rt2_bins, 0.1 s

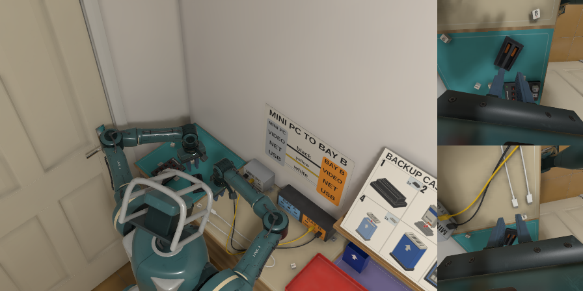R 389 177 924, -1 17 -99, -100 -3 0, 22. L 415 366 919, 0 0 -100, -97 26 0, 23. Base. Camera -345 -693 2500, 43 51 -75, 74 -67 -3

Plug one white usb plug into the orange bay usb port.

0 128 128 128 128 128 128 204 128 128 128 128 128 128 202 125 128 132
